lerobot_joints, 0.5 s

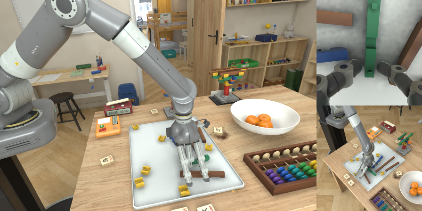R joints 33 47 8 94 -27 46 75, 579 -281 33, -1 -6 -100, -23 -97 6, 23, tips 0 -24 176, 30 123 159, 0 22 178, -30 125 157. Torso joints 714. Base. Camera 276 -743 552, 37 81 -45, 89 -44 -7
{"j1.pos": 33.1, "j2.pos": 46.5, "j3.pos": 8.4, "j4.pos": 94.5, "j5.pos": -26.7, "j6.pos": 45.9, "j7.pos": 75.2, "grip.pos": 15, "thumb_x.pos": 0.0, "thumb_y.pos": -24.4, "thumb_z.pos": 175.7, "index_x.pos": 30.3, "index_y.pos": 122.7, "index_z.pos": 158.8, "middle_x.pos": 0.0, "middle_y.pos": 22.3, "middle_z.pos": 178.1, "ring_x.pos": -30.3, "ring_y.pos": 124.8, "ring_z.pos": 156.9, "t1.pos": 713.5, "forward.pos": 0.0, "left.pos": 0.0, "turn_left.pos": 0.0}

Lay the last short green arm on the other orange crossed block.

{"j1.pos": 33.1, "j2.pos": 46.5, "j3.pos": 8.4, "j4.pos": 94.6, "j5.pos": -26.6, "j6.pos": 45.7, "j7.pos": 75.3, "grip.pos": 5, "thumb_x.pos": 0.0, "thumb_y.pos": -15.6, "thumb_z.pos": 175.7, "index_x.pos": 30.3, "index_y.pos": 124.7, "index_z.pos": 156.7, "middle_x.pos": 0.0, "middle_y.pos": 13.4, "middle_z.pos": 178.1, "ring_x.pos": -30.3, "ring_y.pos": 124.8, "ring_z.pos": 157.0, "t1.pos": 713.6, "forward.pos": 0.1, "left.pos": 0.0, "turn_left.pos": 0.0}
